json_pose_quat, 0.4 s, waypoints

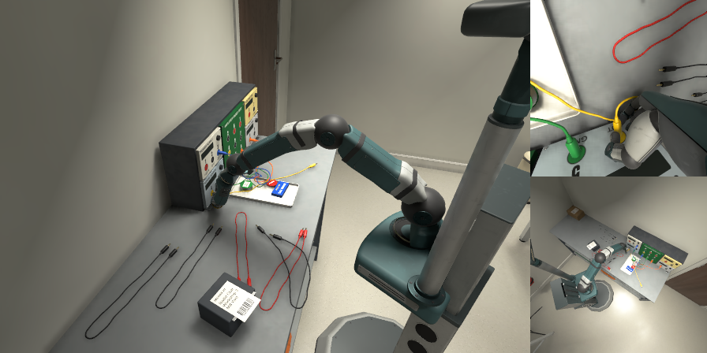R 730 269 45, 86 -13 -50, -36 54 -76, 7, tips 18 31 107, 18 63 107, 6 43 72. Base. Camera -149 820 857, 59 -56 -58, -68 -73 0
{"arm": {"position": [0.730, 0.269, 0.045], "rotation": [0.410, -0.384, 0.775, -0.290], "gripper": 0.007, "thumb": [0.018, 0.031, 0.107], "index": [0.018, 0.063, 0.107], "middle": [0.006, 0.043, 0.072]}, "base": [0.000, 0.000, 0.000]}

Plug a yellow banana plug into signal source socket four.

{"arm": {"position": [0.726, 0.267, 0.045], "rotation": [0.409, -0.384, 0.775, -0.291], "gripper": 0.011, "thumb": [0.018, 0.029, 0.106], "index": [0.017, 0.066, 0.108], "middle": [0.006, 0.043, 0.074]}}
